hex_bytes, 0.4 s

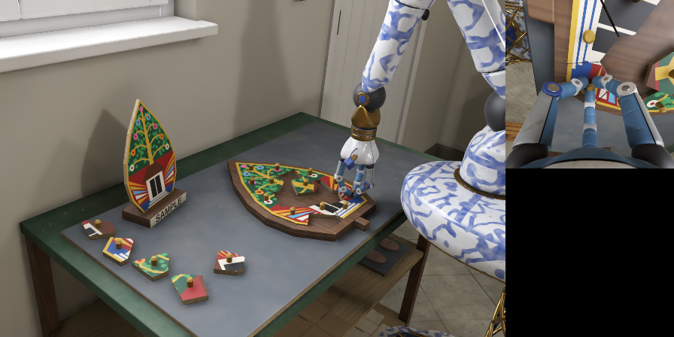R 290 602 1088, 1 100 0, -54 1 84, 8, tips 0 -11 147, 11 6 146, -10 6 147. Base. Camera 653, 3 45 89, 100 -6 0

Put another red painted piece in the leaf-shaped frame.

8028017F0800800800E6E8007B78128518318197AF82981A800800800
